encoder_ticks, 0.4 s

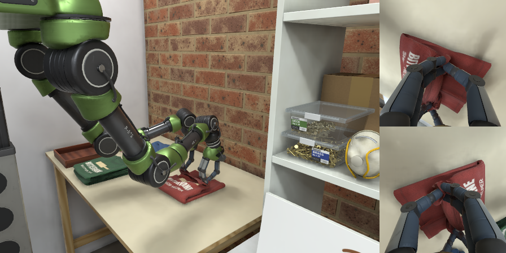R joints -17 27 80 -12 -89 -156, 595 -78 58, -33 0 -94, -93 17 32, 0, tips 0 -8 143, 12 4 146, -12 3 146. L joints -17 27 80 -12 -89 -156, 595 77 58, -33 0 -94, 93 17 -33, 0, tips 0 9 144, 12 -2 146, -12 -1 145. Torso joints 603. Base. Camera -131 -867 587, 61 75 -27, 78 -63 0
1860,2354,2962,1916,1035,268,0,0,-8,143,12,4,146,-12,3,146,1858,2355,2960,1913,1032,272,0,0,9,144,12,-2,146,-12,-1,145,603,0,0,2048

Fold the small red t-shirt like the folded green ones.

1868,2385,2883,1920,1075,270,0,0,18,126,12,-18,133,-12,-20,132,1865,2387,2879,1917,1073,275,0,0,-18,127,12,20,132,-12,20,132,603,0,0,2048
